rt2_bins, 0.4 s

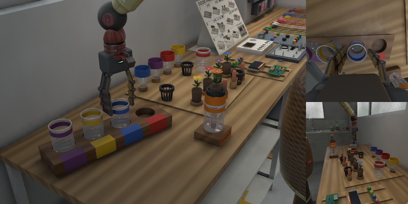R 517 477 116, 0 0 -100, 3 -100 0, 76. Base. Camera -304 927 614, 72 -51 -47, -59 -81 -3

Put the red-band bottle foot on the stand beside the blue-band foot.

0 128 128 142 128 128 128 108 128 128 128
